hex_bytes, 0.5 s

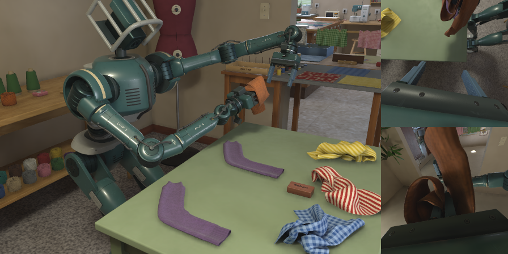R 259 357 1388, 73 -37 57, -59 7 80, 5. L 367 372 1504, -29 91 -31, -73 0 69, 88. Base. Camera 1362, -1 35 94, 100 2 0

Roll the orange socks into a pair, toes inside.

79E7EB8177AA83D3E8FFC80080080080080080032E800800800
